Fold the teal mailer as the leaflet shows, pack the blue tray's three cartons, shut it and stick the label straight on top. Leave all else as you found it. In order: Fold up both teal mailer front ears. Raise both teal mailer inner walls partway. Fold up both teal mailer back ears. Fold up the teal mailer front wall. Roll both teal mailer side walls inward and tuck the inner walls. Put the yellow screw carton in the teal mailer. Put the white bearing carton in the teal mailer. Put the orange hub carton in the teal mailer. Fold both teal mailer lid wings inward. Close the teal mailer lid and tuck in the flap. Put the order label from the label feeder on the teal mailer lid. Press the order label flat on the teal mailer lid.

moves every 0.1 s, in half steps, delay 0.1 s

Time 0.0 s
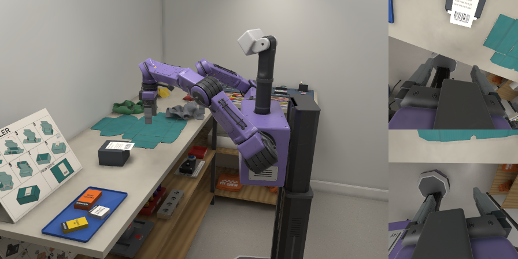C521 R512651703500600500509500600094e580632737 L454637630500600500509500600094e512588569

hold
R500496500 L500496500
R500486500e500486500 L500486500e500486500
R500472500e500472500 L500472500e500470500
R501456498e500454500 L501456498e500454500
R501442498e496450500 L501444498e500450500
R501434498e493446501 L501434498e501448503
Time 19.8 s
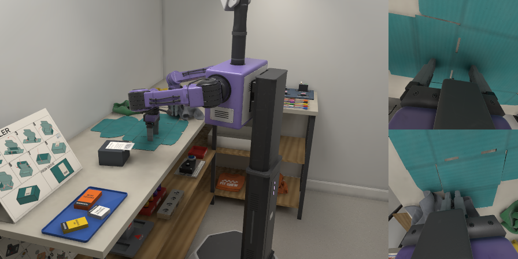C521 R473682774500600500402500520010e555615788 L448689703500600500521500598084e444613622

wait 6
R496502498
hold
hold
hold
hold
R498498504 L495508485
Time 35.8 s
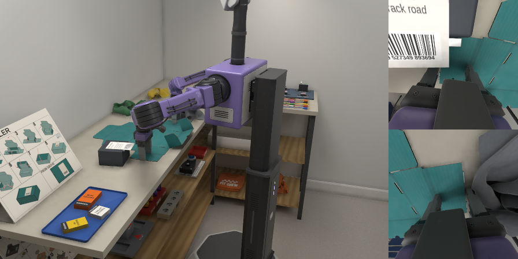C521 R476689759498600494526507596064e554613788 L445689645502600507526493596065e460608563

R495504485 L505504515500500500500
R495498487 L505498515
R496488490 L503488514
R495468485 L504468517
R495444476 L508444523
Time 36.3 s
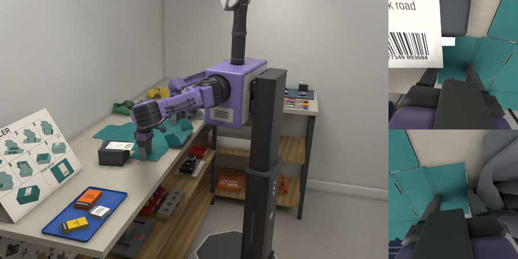C521 R475689758499600495526505596067e553613788 L445689646501600505526495596067e458608564

R492432462 L514432534
R489434448 L515432547
R492448462490500503500e494486500 L511448537510500497500
R500466496483498504500e521498506 L502466505517500496500
R508492529481498505500e541510510 L492492473519500495500
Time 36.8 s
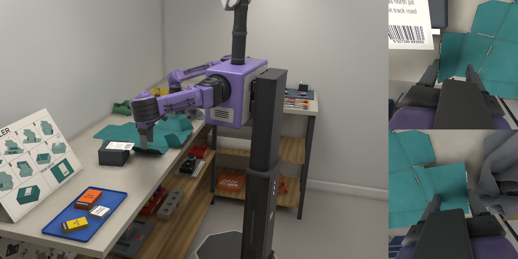C521 R474675753498600493527507596065e553608788 L447675652502600506526494596065e457604566

R511518541482500506500e544516509 L490518457519500495500
R513546538485500505500e533522505 L491544458515500495500
R509564530488500504500e523528501 L492564467512500496500
R505562519488500504500 L492562482512500496500
R500548504486500503500 L497548497514500497500
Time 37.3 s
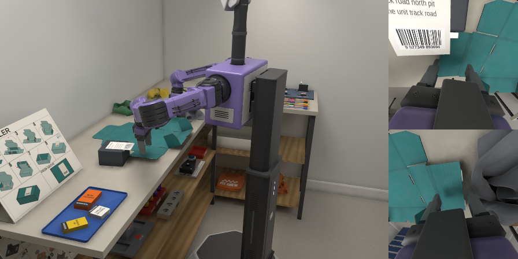C521 R476682760495598481525519595064e559613789 L445682644505598518526481595064e466606556

R497526492487500505500 L503526510514500497500
R495510481490500504500 L508510518512500498500
R496494479492500503500 L507492520507500499500
R497480481493500501500 L504476517505500498500
R495462485 L502458516505500498500
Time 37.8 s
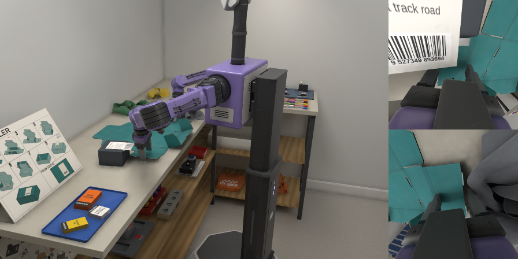C521 R476686758493596474525527593064e560614789 L446686646507596526525473593064e466606556

R495448481 L505448519
R494444472498500499493 L509446525502500501493
R493450465498500499500e489488500 L511450532
R492468471493500501487e498502499 L506468526505500498485
R497494492485500505500e513510501 L501494507515500495500
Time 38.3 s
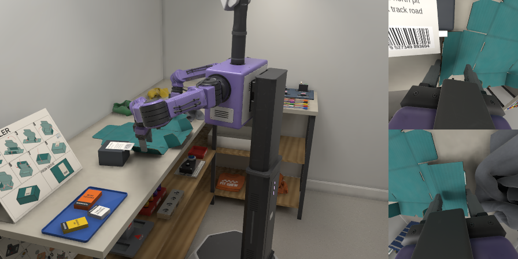C521 R475676754492596472525529592047e559611789 L447676651507596528525471592047e465604557

R500510504488500504460 L497510492512500496460
R501510503500500500460 L499510493500500500460
R499502491510500497479 L502502505490500503482
R498500495512500496500 L500500506490500503500
hold
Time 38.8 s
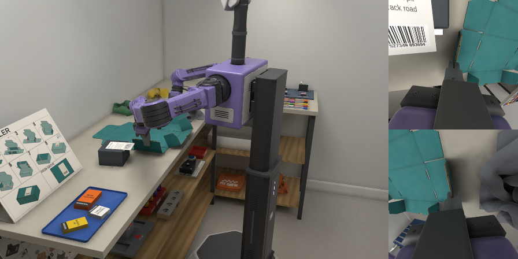C521 R474676752491595470525532592002e559611789 L447676651508595530525469592002e465604557

hold
L501498498497500501500
hold
hold
hold
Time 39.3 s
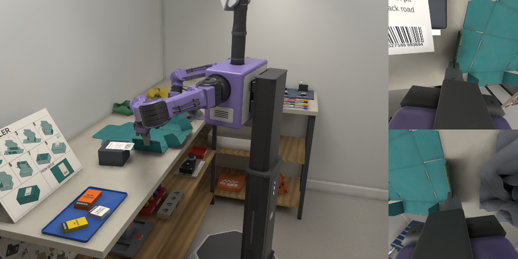C521 R474676752492595471525530592002e559611789 L447676652508595529525470592002e465604557

R499474493515500495500 L501474509485500505500e480504522
R495446481529500492500 L506446522471500508500e452492548
R489422459541500489500 L511424541459500509500e426484586
R482422443541498489500 L515420558459500509500
R478428426535498488500 L519428575464500509500
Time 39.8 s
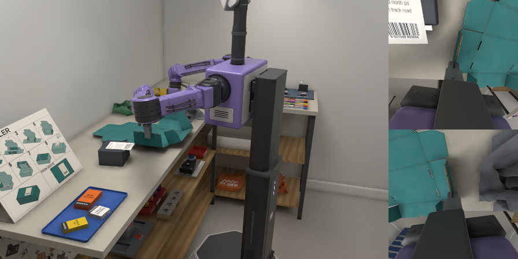C521 R473665747497600491527509596002e550604788 L448665657502600509526491596002e455602569

R476440417527498492500e408452460 L523440585472500506500
R478458416522500494500 L524458583478502506500
R484476433517500496500 L520476568483500504500
R498498488502500501500 L504498510499500502500e497500514
R513514547481500505500 L487516452519500495500e528534410
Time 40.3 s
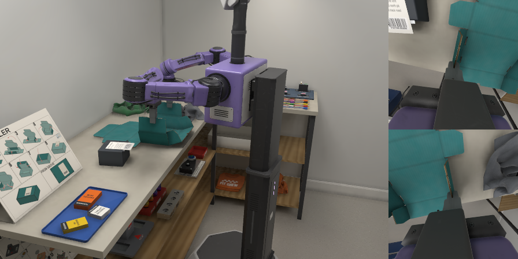C521 R469657732502600508526491596002e533595779 L452657672498600491526509596002e444593594

R524532583459500511500e567534536 L477532413541500489500e565560330
R527540587446500515500e629564555 L479540409554500485500e554542377
R522538572444502516500e614562538 L483540426555498486500e610536342
R515532558448502516536e594560523 L484530448553500487536e601524379
R491520537e538530507 L476518473533498492500
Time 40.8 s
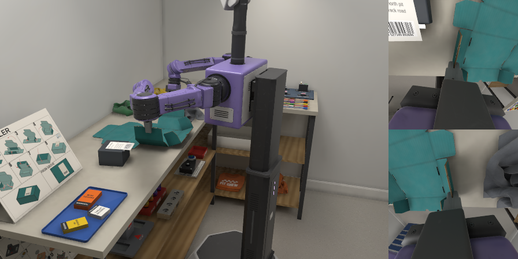C521 R473664749493596472525529592006e557607789 L448664656508596528525471592016e463603559

R466508521490500504540 L460506499512500498532
R431502515502500501511 L430502517
R407502522505500498500 L409504528496500500500
R399500526505500498500 L400502528493498501500
R405506522510500497496e412504462 L408506529490498503496
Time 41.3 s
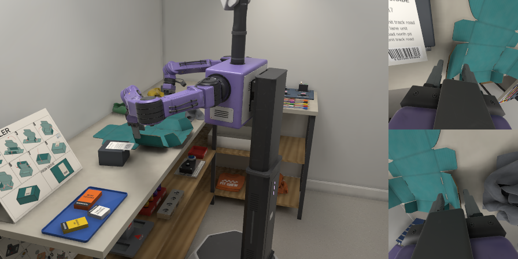C521 R459665754492594468525533591048e546608786 L433665658509594532525467591048e459603563

R426532500519500497500 L437532537482500506500e449510572
R447564476528500494518 L466564547473500508520e447522588
R464594457536500491500 L493594555466500510500
R472598452538500492500e434520449 L501598556465500512500
R483574463528500494500 L506574539475500509500
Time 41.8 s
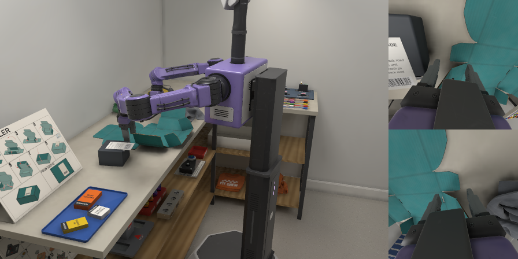C521 R447679750497599487526514596064e529611776 L425679668504599513526487596064e448607583

hold
hold
L503498499499500502500
hold
hold
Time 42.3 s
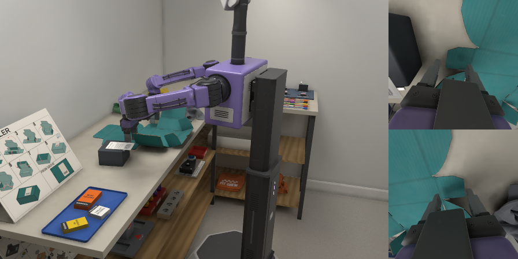C521 R446683747498600493526507596064e526613773 L425683670502600507526493596064e446609588

hold
hold
hold
hold
hold
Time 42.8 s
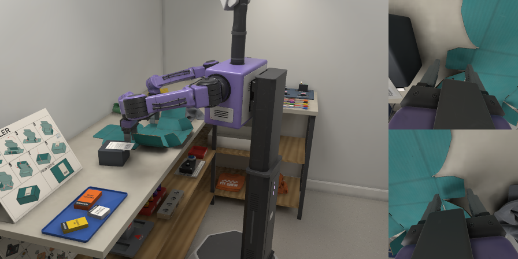C521 R446683747498600493526507596064e526613773 L425683670502600507526493596064e446609588

R498516504 L500514504
R498528506 L501526509
R498536506 L501536513
R497532503 L500532515
R496522498 L502522516
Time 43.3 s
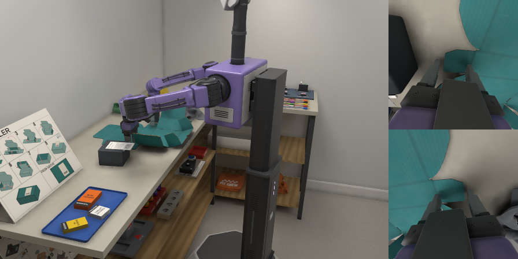C521 R445688748498600493526507596064e526615772 L425689672502600507526493596064e445611591

R497510492 L504508517
R497504486 L504504517
R496502483 L502502516
R495494485 L501492513
R496482488 L502480512
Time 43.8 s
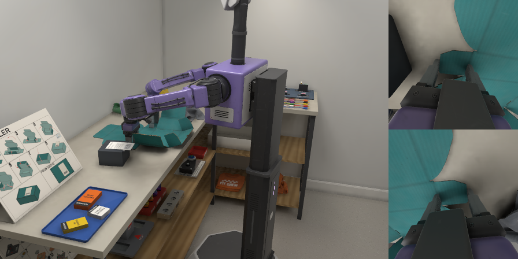C521 R445689747498600494526506596066e524615771 L426689675501600505526495596065e445611594

R495464485e499490502 L503462514
R496450477 L508450518
R493446469 L510446528
R493452469 L510452528505500498500
R499468491488500502500 L501466507510500496500
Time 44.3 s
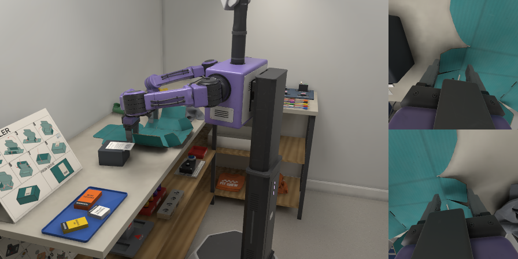C521 R444680744498600495526505596066e524611771 L426680678501600505526495596065e444606595

R505488519481500505500 L494486478518500494500e515506443
R510524539476500505500 L488522461522500494500e522528431
R511552537478500506500 L492552462524500495500
R506556518480500507500 L497558481522500494500
R500542500482500506500e516538502 L498544499519500495500
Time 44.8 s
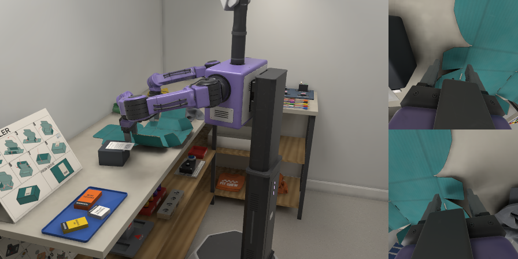C521 R445683749495598482526519595064e528613775 L425683673505598518526481595064e447610586

R495520487485500505500e509526499 L503520514512500496500
R495504481490500503500 L505504519509500499500
R497484481493500501500 L506484518507500499500
R497470486 L505468515
R495454485497500501500 L503454514
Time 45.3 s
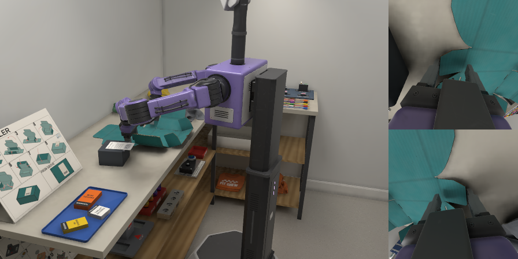C521 R445685746493596473525528593064e530617775 L426685676507596528525471593064e448612583

R495448481497500501493 L507448520503500499494
R492448471 L508450527
R491456464500500500488e490488494 L510456534500500500483
R487472452e482492486 L512472546e486496535
R484490444500500500488e475498481 L515488558500500500488
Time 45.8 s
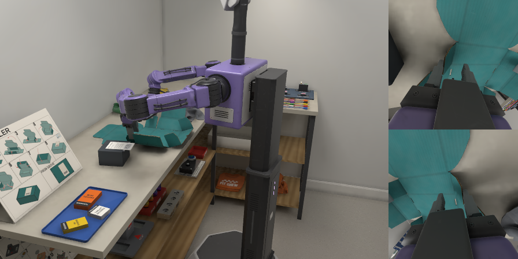C521 R443675739492596472525529592046e528613775 L427675682508596528525471592046e446608587

R482510434498500499500e472508473 L520510568503500499500
R481526430496500500500 L520526573504500500500
R483540435493500501500 L517540563507500499500
R487550447490500503500 L513548553510500497500
R491548464 L510548534
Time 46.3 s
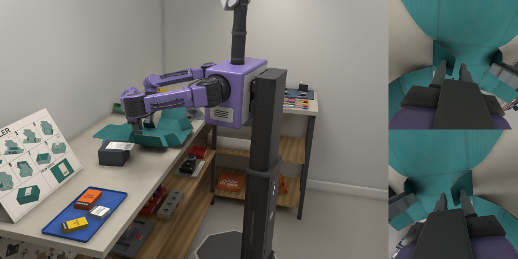C521 R439679726492595470525531592034e523615770 L431679695508595530525468592034e444611597

R494540478 L506540522e501526518
R496524490 L504526510
hold
hold
hold
